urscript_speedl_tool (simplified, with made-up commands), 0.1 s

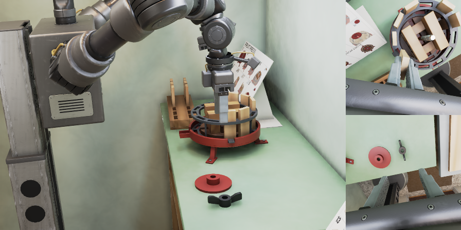R 101 405 1119, 0 100 0, 9 0 -100, 60. L 140 407 1619, 18 97 -15, -64 0 -77, 11. Base. Camera 676, -2 34 94, 100 6 0

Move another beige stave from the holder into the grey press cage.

right: speedl(in_tool([0.000, 0.000, 0.000, 0.00, 0.00, 0.00]), a=5)
right: rq_move(116)
left: speedl(in_tool([0.185, -0.002, 0.016, -0.35, -0.04, 1.56]), a=5)
left: rq_move(255)
set_base([0.000, 0.000, 0.00])
